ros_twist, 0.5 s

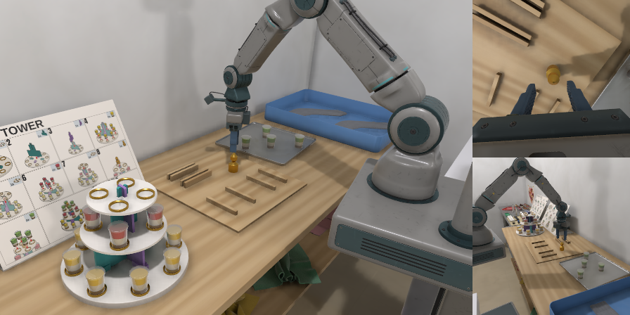R 580 -110 105, -1 0 -100, 38 -92 0, 52. Camera 29 962 630, 41 -81 -43, -88 -47 6

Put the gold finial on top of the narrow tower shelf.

twist: {linear: {x: 0.000, y: -0.004, z: -0.016}, angular: {x: 0.00, y: -0.01, z: 0.01}}
gripper: {position: 0.052}
